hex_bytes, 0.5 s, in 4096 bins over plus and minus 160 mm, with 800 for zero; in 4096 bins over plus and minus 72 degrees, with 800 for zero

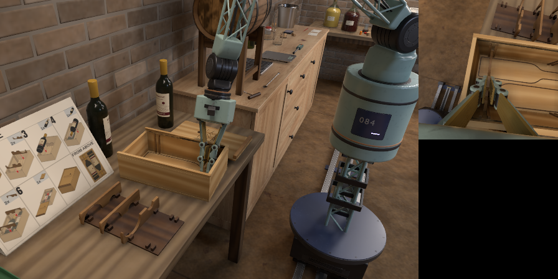R 12 672 938, -12 94 -32, -94 0 35, 7. Camera 730, 2 52 86, 100 -3 0

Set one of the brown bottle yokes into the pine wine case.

7CD8028957FD7F67FEFFF
